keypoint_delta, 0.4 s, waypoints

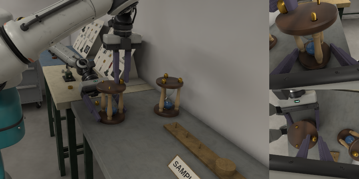R -36 297 814, 0 100 0, 93 0 38, 27. L -71 434 795, 54 50 -68, -78 0 -62, 109. Base. Camera 453, 2 38 92, 100 -4 0

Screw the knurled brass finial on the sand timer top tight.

R500500500519501478480501523 L500500500507499505493500494 B500500500
